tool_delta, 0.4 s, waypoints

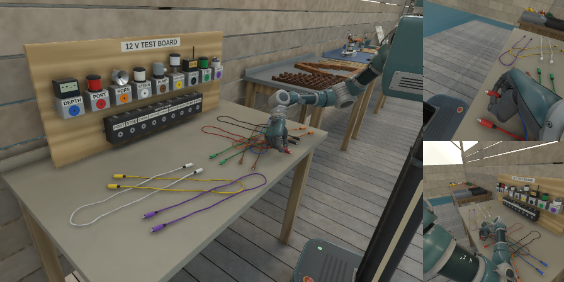R 318 525 948, 35 89 -28, -61 -1 -80, 0, tips 17 35 106, 19 56 108, 6 45 62, -10 42 56, -22 42 51. Base. Camera 557, 2 46 89, 100 -5 0

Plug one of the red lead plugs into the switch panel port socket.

R509500479500500500499t504515491i503485491m500501500r500501499l500500500 B500500500
